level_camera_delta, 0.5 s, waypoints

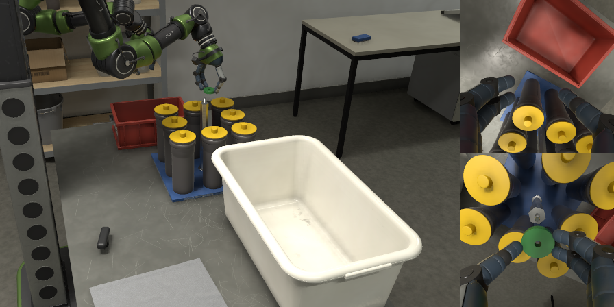R -43 706 1665, 0 100 0, -81 0 58, 36, tips 0 -27 145, 12 27 147, -12 25 146. L -294 706 1818, 0 100 1, 71 0 70, 53, tips 0 36 145, 12 -35 146, -12 -34 146. Base. Camera 1038, 2 50 86, 100 -4 0

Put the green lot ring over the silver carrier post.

R487507483499499500496t500502500i500498500m500499500 L500500500500500500501t500500500i500500500m500500500 B500500500
